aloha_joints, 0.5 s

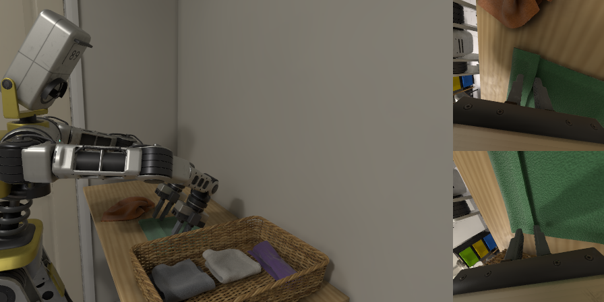R joints 90 19 -119 64 -58 89 -56, 435 -149 36, -52 -3 -85, 85 5 -52, 21. L joints 75 12 -92 60 105 -98 -38, 426 56 36, -52 -3 -85, 85 5 -52, 21. Torso joints 446. Base. Camera 181 -1028 532, 43 88 -21, 90 -43 4
[1.318, 0.210, -1.606, 1.053, 1.830, -1.709, -0.660, 0.19, 1.564, 0.331, -2.081, 1.120, -1.004, 1.558, -0.979, 0.19, 0.446, 0.000, 0.000, 0.000]

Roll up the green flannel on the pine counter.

[1.385, 0.257, -1.634, 1.178, 1.791, -1.629, -0.594, 0.36, 1.640, 0.381, -2.087, 1.239, -1.057, 1.458, -0.922, 0.36, 0.446, 0.000, 0.000, 0.000]
